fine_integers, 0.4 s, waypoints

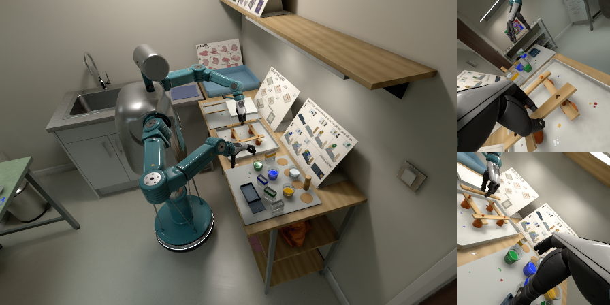R 403 -345 1072, 19 7 -98, 92 33 21, 96, tips 15 -12 123, 21 106 124, 4 106 125. L 522 51 999, 0 0 -100, -6 100 0, 8, tips 15 -31 124, 15 -62 125, 7 -45 63. Base. Camera 169 -1118 1832, 16 73 -66, 96 -27 -6
40262,-34492,107173,17337,24627,2563,9600,1504,-1202,12308,2121,10563,12425,405,10632,12533,52170,5080,99900,982,-31368,-49,754,1477,-3096,12420,1524,-6229,12550,686,-4471,6264,0,0,0

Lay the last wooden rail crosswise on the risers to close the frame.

40239,-34419,107214,17416,24609,2573,9600,1500,-1198,12309,2123,10560,12426,403,10630,12534,52541,4350,98748,737,-31425,-8,0,1615,-4741,11925,1776,-4617,12045,683,-4482,6269,-40,49,3
